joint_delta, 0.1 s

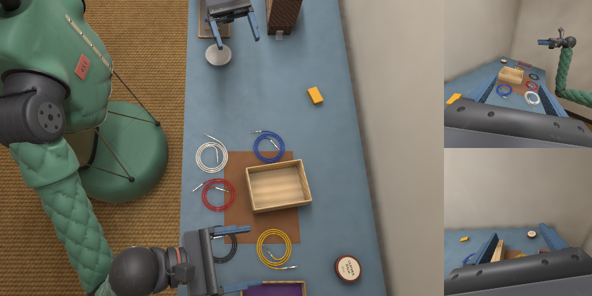R joints 18 47 37 132 -117 81 3, 603 -564 283, 97 14 -21, 16 -98 8, 86. L joints 100 53 -90 134 -113 13 33, 596 -35 238, 27 -95 -17, -96 -27 0, 88. Torso joints 445. Camera 547 -586 924, 1 35 -94, 100 0 1

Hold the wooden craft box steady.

R496499493506495505508500 L471488535510420546582500 T499
